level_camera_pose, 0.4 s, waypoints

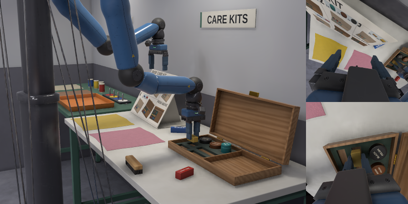R 173 469 1532, -1 100 -1, 89 1 46, 27. L 27 213 1946, 0 100 0, 67 0 -74, 94. Base. Camera 525, 0 20 98, 100 0 0
R543617633499600499589501546027 L507553736500600500567500426094 B500500500

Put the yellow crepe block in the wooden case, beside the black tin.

R543618633499600499589501546025
